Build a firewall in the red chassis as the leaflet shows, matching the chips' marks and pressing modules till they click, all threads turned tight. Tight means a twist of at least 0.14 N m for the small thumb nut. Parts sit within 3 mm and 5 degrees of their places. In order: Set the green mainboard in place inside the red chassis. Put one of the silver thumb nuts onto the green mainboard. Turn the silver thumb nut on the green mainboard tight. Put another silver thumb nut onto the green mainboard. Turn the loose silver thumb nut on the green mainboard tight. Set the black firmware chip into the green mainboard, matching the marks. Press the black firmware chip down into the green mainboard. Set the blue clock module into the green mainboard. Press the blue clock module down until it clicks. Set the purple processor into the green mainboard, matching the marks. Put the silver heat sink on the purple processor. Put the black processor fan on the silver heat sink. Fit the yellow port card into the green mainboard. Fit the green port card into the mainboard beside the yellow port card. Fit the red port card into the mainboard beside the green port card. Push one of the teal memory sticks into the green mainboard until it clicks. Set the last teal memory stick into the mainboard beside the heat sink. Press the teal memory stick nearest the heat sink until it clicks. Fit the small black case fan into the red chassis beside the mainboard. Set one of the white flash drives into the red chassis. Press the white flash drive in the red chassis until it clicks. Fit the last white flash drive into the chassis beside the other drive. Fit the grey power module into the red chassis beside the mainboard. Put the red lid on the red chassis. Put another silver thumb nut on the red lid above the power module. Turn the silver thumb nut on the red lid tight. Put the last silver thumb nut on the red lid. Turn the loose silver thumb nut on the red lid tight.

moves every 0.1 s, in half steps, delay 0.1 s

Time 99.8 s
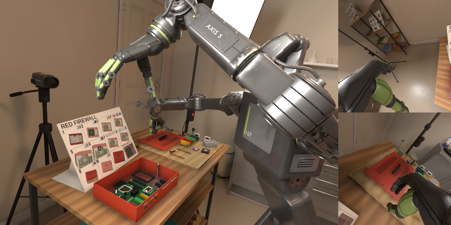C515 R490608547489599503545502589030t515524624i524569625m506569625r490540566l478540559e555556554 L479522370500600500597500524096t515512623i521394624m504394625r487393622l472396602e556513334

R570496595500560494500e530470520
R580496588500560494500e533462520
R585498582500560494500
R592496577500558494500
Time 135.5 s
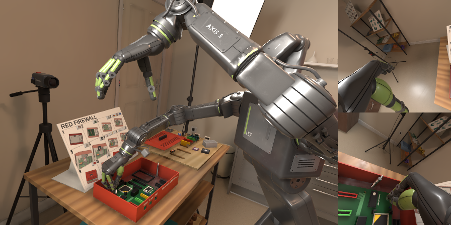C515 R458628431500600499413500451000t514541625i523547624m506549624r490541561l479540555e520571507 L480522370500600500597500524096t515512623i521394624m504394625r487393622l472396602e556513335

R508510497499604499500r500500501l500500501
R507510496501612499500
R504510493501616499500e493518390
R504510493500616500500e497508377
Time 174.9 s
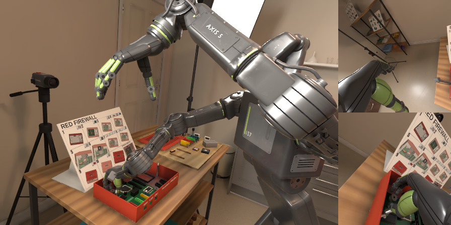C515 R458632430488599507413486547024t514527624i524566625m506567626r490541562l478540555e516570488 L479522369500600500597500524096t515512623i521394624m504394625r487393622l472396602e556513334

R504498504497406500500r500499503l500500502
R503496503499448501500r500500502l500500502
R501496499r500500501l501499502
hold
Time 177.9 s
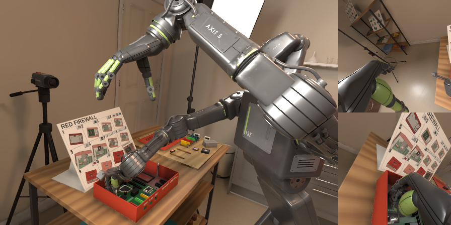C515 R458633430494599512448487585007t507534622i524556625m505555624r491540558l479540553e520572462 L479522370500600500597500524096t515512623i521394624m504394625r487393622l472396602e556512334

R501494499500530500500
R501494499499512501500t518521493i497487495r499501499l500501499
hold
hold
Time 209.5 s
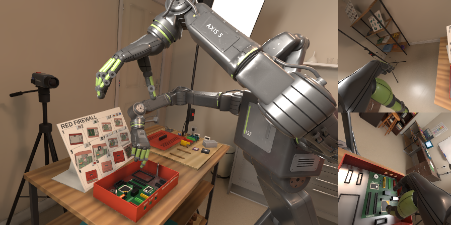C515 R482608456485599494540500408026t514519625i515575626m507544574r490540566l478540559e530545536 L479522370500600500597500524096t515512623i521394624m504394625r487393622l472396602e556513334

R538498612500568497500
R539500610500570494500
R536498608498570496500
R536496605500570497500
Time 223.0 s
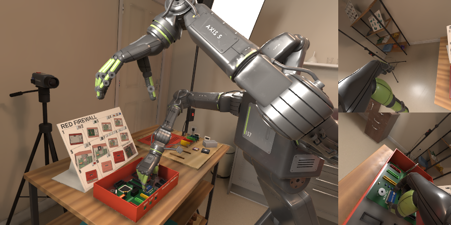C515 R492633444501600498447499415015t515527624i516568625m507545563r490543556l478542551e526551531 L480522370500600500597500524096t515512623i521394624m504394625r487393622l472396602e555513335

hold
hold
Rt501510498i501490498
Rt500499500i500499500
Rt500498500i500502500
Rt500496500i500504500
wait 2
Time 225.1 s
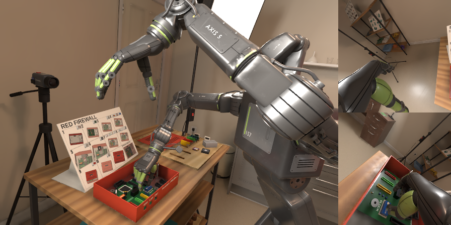C515 R489629439495600492447490416023t514520624i515573625m507544574r490541564l478540557e526553530 L479522370500600500597500524096t515512623i521394624m504394625r487393622l472396602e555513335

R503512500r500500501l501500502
R503516500t501499501r500499501
R503522500
R501526501r500499501l500499501
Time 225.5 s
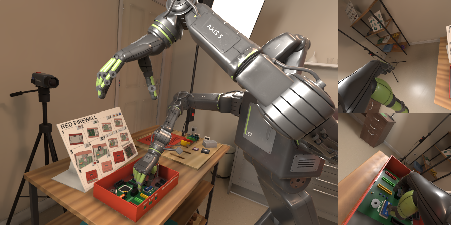C515 R489630438494599492447490416024t514520624i515573625m507544574r490541565l479540559e525553529 L480521370500600500597500524096t515512623i521394624m504394625r487393622l472396602e555513335

R503528503500500500500
R503530506
R503532506
R503526506t503501501
R503514506
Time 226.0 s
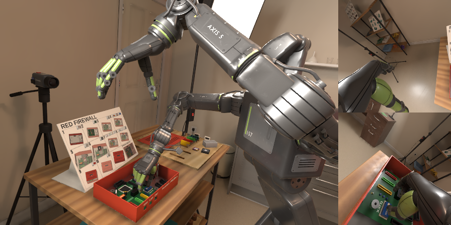C515 R489630438495600493447491415024t514519624i515573625m507544574r490540566l478539560e525553528 L480522370500600500597500524096t515512623i521394624m504394625r487393622l472396602e555513335

R504504504
R503494503
R504476501
R506456500e502474507
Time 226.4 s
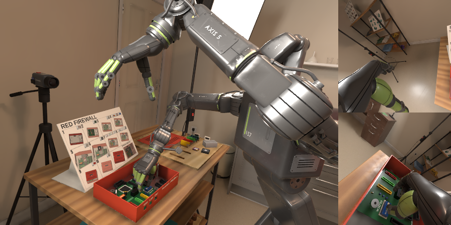C515 R489629439495600493447491415023t516520625i515573625m507544574r490540566l478539560e526552530 L479522370500600500597500524096t515512623i521394624m504394625r487393622l472396602e555513335

R504444498t499500500
R503440500
R503452500
R501476499
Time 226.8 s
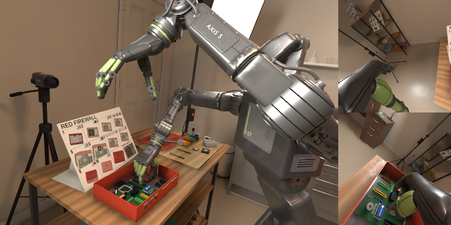C515 R489618439494599492447490416023t516520625i515573625m507544574r490540566l478539560e527546532 L480522370500600500597500524096t515512623i521394624m504394625r487393622l472396602e555513335

hold
hold
hold
R503484500
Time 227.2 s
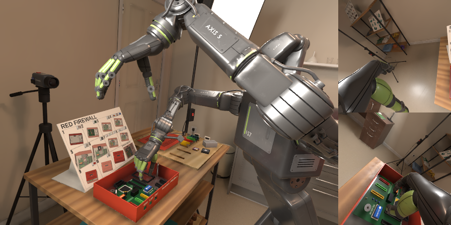C515 R489617439494600492447490416023t515520625i515573625m507544574r490540566l478539560e526545532 L479522370500600500597500524096t515512623i521394624m504394625r487393622l472396602e555513335

R503474500
R503480500
hold
hold
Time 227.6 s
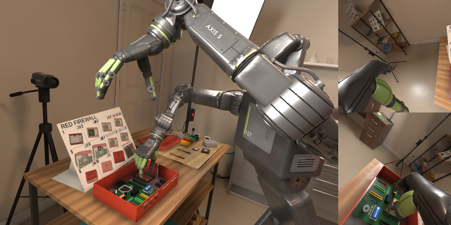C515 R489613439494599492447490416023t515520625i515573625m507544574r490540566l478539560e527544532 L480522370500600500597500524096t515512623i521394624m504394625r487393622l472396602e555513335

R501498499
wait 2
B497497500
B490489500
B480478499
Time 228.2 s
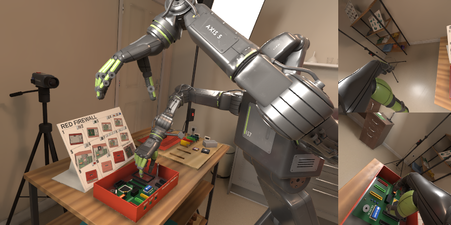C515 R489613439495600492447490416023t515520625i515573625m507544574r490540566l478539560e528544535 L480522370500600500597500524096t515512623i521394624m504394625r487393622l472396602e557513337

B471468499
B464461499
B462459499
B464461499
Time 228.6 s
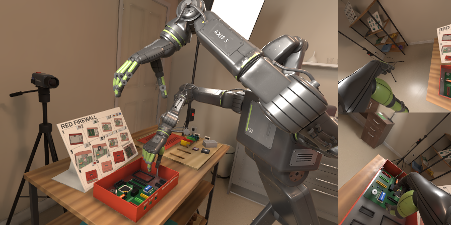C515 R499613458494599492447490416023t515520625i515573625m507544574r490540566l478539560e539543554 L490521389500600500597500523096t515512623i521394624m504394625r487393622l472396602e566513356

B470467499
B479476499
B489487499
hold
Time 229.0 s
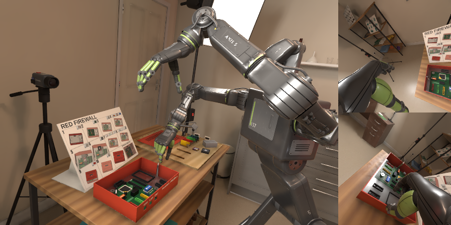C515 R508613474494599491447490416023t515520625i515573625m507544574r490540566l478539560e545544566 L498521405500600499597501523096t515512623i521394624m504394625r487393622l472396602e573514368

hold
hold
hold
hold
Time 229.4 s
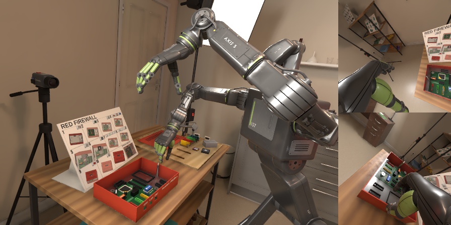C515 R507614472495600492447490416023t515520625i515573625m507544574r490540566l478539560e546544566 L497522403500600500597500523096t515512623i521394624m504394625r487393622l472396602e573513369

hold
hold
hold
hold
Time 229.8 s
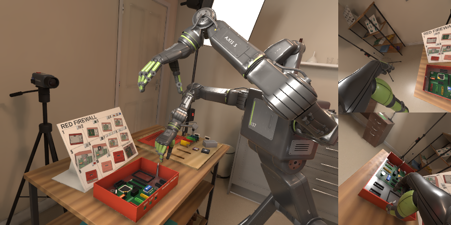C515 R508613474494599492447490416023t515520625i515573625m507544574r490540566l478539560e546544567 L498522405500600500597500523096t515512623i521394624m504394625r487393622l472396602e573513369

hold
Rt500498500i500503501
Rt499491501i499511502
Rt499480501i499522501
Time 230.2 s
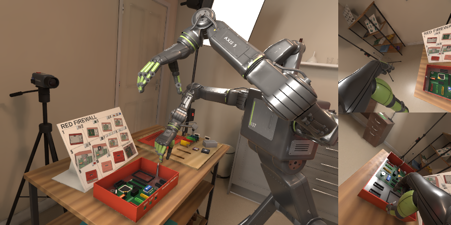C515 R508613473494600492447490416025t515519625i515575625m507544574r490540566l478539560e546544567 L497522404500600500597500523096t515512623i521394624m504394625r487393622l472396602e573513369

Rt500473499i500526499
Rt501476497i501521497
hold
Rt500494498
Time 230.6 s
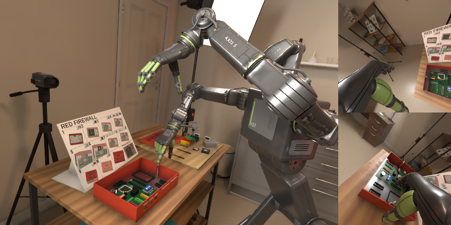C515 R508613473494600492447490416067t515491624i515603624m507544574r490540566l478539560e546544567 L497522404500600500597500523096t515512623i521394624m504394625r487393622l472396602e573513369

hold
Rt500502500i500499500
R507488507500498500500t500515501i500489501
R516472521501496501500t500517499
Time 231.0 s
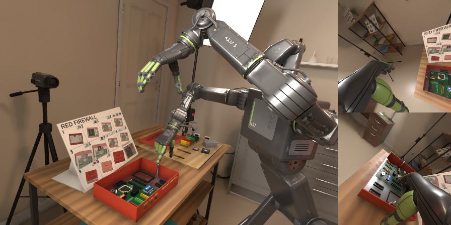C515 R508613473494600492447490416069t515490623i515604624m507544574r490540566l478539560e546543567 L497522404500600500597500523096t515512623i521394624m504394625r487393622l472396602e573513369

R527464544503492503500t500515495i500485495
R540468566504488501500t500512488i500486488
R550476584504486501500t501511484i501485483
R559486595506486503500t499505491i500493489
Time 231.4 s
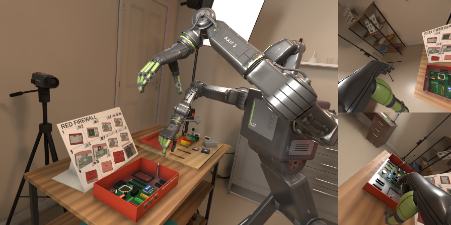C515 R514607485493600494453491412038t516510616i515583617m507544574r490540566l478539560e558539579 L497522404500600500597500523096t515512623i521394624m504394625r487393622l472396602e573513369

R562494601506488503500t500505493i500497494
R561498602506490503500t499502499i499500501
R561500602506492503500t501507498i501495500m500500498r500500498l501501498
R561500602507496504500t500501500i500498499m499500500r501500500l501500500 L503498497
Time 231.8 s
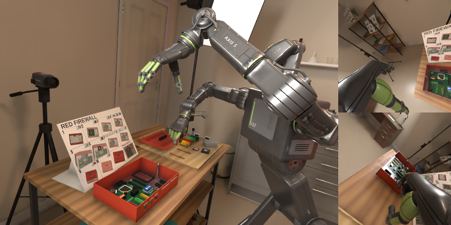C515 R527606507491600497460493408030t516516608i516578609m507544574r490540566l478539560e584542593 L497522405500600500597500523096t515512623i521394624m504394625r487393622l472396602e573513369

R562500601507500504500t500505499i501494497m500500498r500500498l500501498e641526527
R562498604506502503500t500498499i500502499m500500502r500500501l500500501
R561498602506506503500
R562500604506510503500
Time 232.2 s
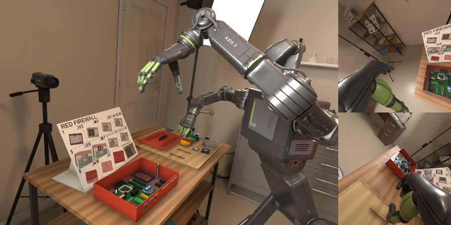C515 R539606530488599500460495408025t516519607i516575607m506544573r490540565l479539559e616548597 L498522405500600500597500523096t515512623i521394624m504394625r487393622l472396602e573513369

R562504604507512501500r500500501e632514472
R561510602507512501500t500499500e616514463
R554528595506512503500e595508462
R550552584506510503500e574510464
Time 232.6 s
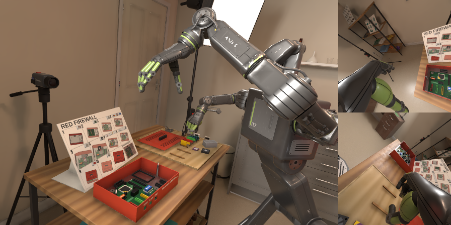C515 R552608552485599505453497412028t516517607i516577608m506544574r490540566l479539559e642550589 L498522404500600500597500523096t515512623i521394624m504394625r487393622l472396602e573513369

R538568565506508500500
R526572543504504501500e512500492
R515566522503502500500e496492504
R507554510503502500500e486492509
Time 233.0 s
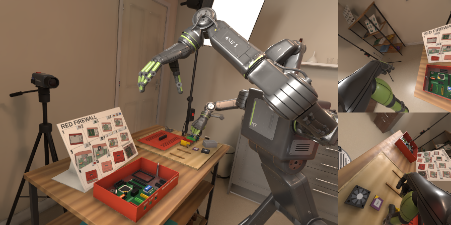C515 R559623564485598508448499414029t516517607i516577608m506544574r490540566l479539560e647551587 L498522405500600500597500523096t515512623i521394624m504394625r487393622l472396602e573513369

R503534503e486492509
R503512500
hold
hold
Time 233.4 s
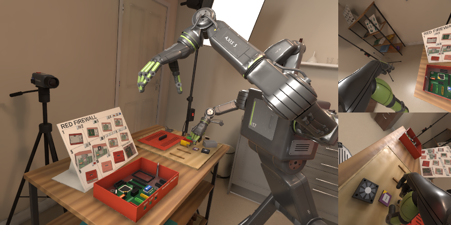C515 R560629565485598509448500415029t516517607i516577608m506544574r490540566l479539560e645550588 L497522405500600500597500523096t515512623i521394624m504394625r487393622l472396602e573513369

R501498499
hold
R500508500
R499520501
R499530501
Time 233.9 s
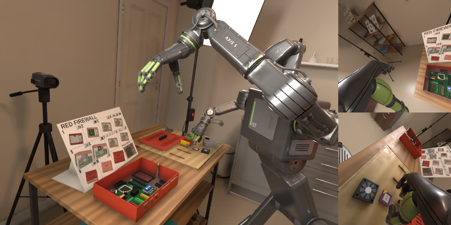C515 R560631566485598509448500415029t516517607i516577608m506544574r490540566l479539560e644551588 L498522404500600500597500523096t515512623i521394624m504394625r487393622l472396602e573513369

R500536500
R501536499
R501532499
R501520499500500500500
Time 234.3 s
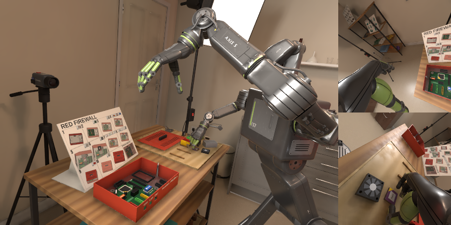C515 R559639566485598509448500415029t516517607i516577608m506544574r490540566l479539560e641554589 L497522405500600500597500523096t515512623i521394624m504394625r487393622l472396602e573513369

R501508499
hold
hold
Rt500501500i500500501
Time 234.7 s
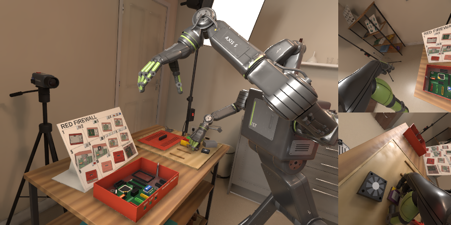C515 R559640566485598509448499415028t516517607i516576607m506544574r490540566l479539560e641555589 L498522404500600500597500523096t515512623i521394624m504394625r487393622l472396602e573513369

Rt500505500i500496501
hold
Rt501505500
Ri501496501
Ri501496501
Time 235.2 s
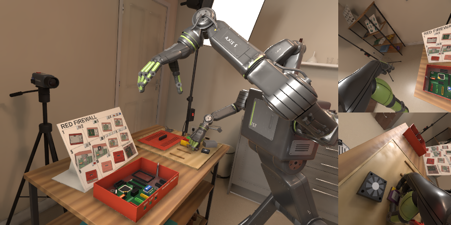C515 R559640566485598509448499415022t516522607i517574607m506544574r490540566l479539560e641555589 L497522404500600500597500523096t515512623i521394624m504394625r487393622l472396602e573513369

Ri500496501
Rt500498500i500500501
Rt500499499i500499500m500500499r500500499l500500499
Rt500501499i501497500m500500497r500500497l500500497
Rt500503499i501496500l501500497
